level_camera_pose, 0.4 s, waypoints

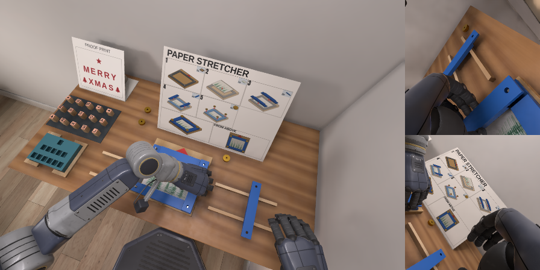R 186 487 5, 8 87 49, -21 -47 86, 41, tips 15 19 124, 20 75 125, 4 75 126, -12 74 121, -27 77 109. L 2 622 146, 10 97 22, -93 0 38, 26, tips 16 -26 124, 21 -67 126, 4 -67 125, -13 -62 121, -27 -63 109. Base. Camera 1470, 3 88 47, 100 -4 0
R547622251508587549479453586041t500500500i500500500m500500500r500500500l500500500 L501656287510597522407500538026t500500500i500500500m500500500r500500500l500500500 B500500500

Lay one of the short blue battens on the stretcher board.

Rt500499500i500499500 L501656287510597522407501538011t499490497i500506499m500504498r500501500
